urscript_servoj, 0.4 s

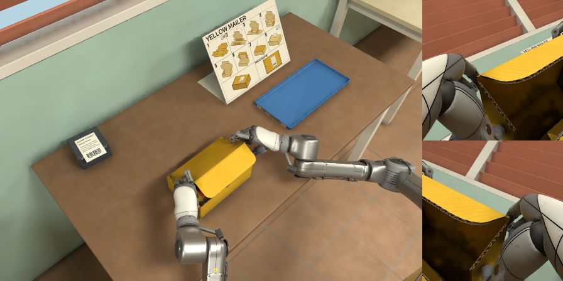R joints 34 41 -39 106 5 -22 53, 737 -112 907, 62 47 -63, 56 30 77, 29, tips 15 19 122, 16 83 123, 7 47 81, -11 44 71. L joints 30 30 -26 108 26 -30 22, 739 105 907, 60 -48 -63, -55 32 -77, 30, tips 15 -19 122, 16 -83 123, 7 -47 80, -11 -44 71. Torso joints 592. Base. Camera 263 456 1901, 44 -42 -79, -69 -73 0
servoj([0.5929, 0.7218, -0.6741, 1.8433, 0.0789, -0.3793, 0.9226]) # right
rq_move(184) # right
set_thumb([0.015, 0.019, 0.122]) # right
set_index([0.016, 0.083, 0.123]) # right
set_middle([0.007, 0.047, 0.081]) # right
set_ring([-0.011, 0.044, 0.071]) # right
servoj([0.5219, 0.5273, -0.4465, 1.8930, 0.4509, -0.5279, 0.3760]) # left
rq_move(182) # left
set_thumb([0.015, -0.019, 0.122]) # left
set_index([0.016, -0.083, 0.123]) # left
set_middle([0.007, -0.047, 0.080]) # left
set_ring([-0.011, -0.044, 0.071]) # left
set_torso([0.592])
set_base([0.000, 0.000, 0.0000])

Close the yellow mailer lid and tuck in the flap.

servoj([0.5827, 0.7140, -0.6724, 1.8346, 0.0721, -0.3688, 0.9174]) # right
rq_move(187) # right
set_thumb([0.015, 0.020, 0.122]) # right
set_index([0.016, 0.081, 0.123]) # right
servoj([0.5143, 0.5234, -0.4501, 1.8861, 0.4485, -0.5161, 0.3705]) # left
rq_move(185) # left
set_thumb([0.015, -0.020, 0.123]) # left
set_index([0.016, -0.082, 0.123]) # left
set_ring([-0.011, -0.043, 0.070]) # left
set_base([0.000, 0.000, -0.0003])
